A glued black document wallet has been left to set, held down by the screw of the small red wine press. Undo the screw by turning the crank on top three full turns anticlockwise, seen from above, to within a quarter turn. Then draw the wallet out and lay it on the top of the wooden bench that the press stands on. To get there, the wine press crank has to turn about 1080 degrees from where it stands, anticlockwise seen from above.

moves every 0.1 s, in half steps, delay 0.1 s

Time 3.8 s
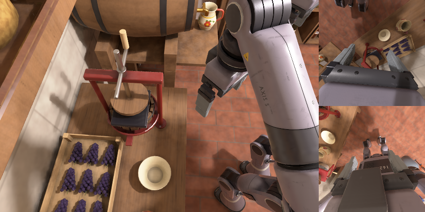C562 R589606365500600499576500565094e657573371 L531600308499600499424499435094e553579248

hold
R500494500 L500494500
R500482500e500482500 L500482500e500482500
R500466500e500464500 L500466500e500464500
R500454500e500458500 L500454500e500456502
R500452500e498460498 L500450500e502456504
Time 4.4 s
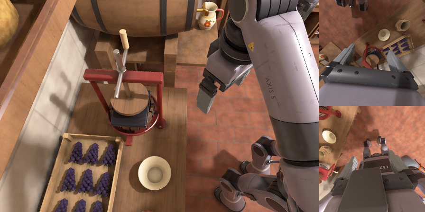C562 R589599365500600499576500565094e657567371 L531593308499600499424499435094e553572249

R500454500e498460498 L500454500e500458502
R500458500e500460500 L500460500e500460500
R500466500e502460502 L500466500e500462498
R500478500e504462504 L500476500e497468492
hold
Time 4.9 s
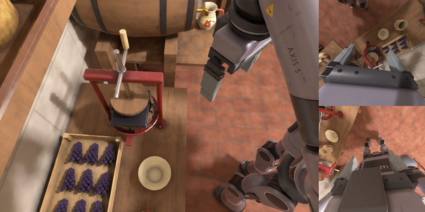C562 R589588365500600499576500565094e657556371 L531582308499600499424499435094e553561249

hold
hold
hold
hold
L489520491503500510500
L476542481504500520496
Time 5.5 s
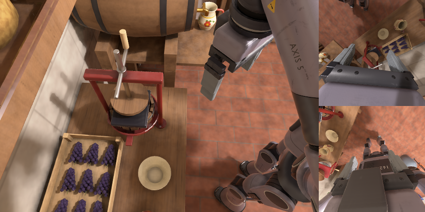C562 R589588365500600499576500565094e657556371 L530583308498600500424498435094e553562246

L460562468507500527500
L449578461512500535489
L445588462518504538500
L446586468520508538492
L456568481515508530500
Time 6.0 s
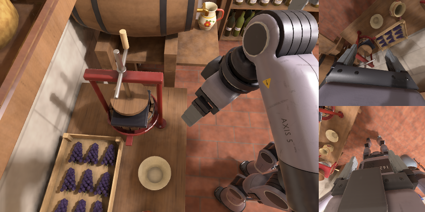C562 R589588365500600499576500565094e657556371 L516605298465593514426482436074e546583224

L469550493512508521500
L475540495510508515500
L475540493510508515500
L476536501508510517493e473584493
L479532508506512515500e531506470
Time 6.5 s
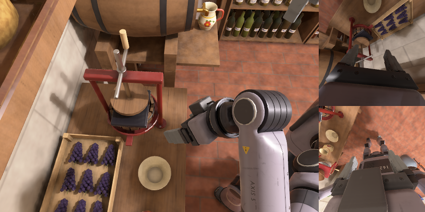C562 R589588365500600499576500565094e657556371 L508617297451583528424475440067e537608219

L481528508504512516500e560468457
L480526504504512516500e549482466
L477528507506514513500e536494476
L477530509506514513500e534494478
L476530523500520520494e515494492
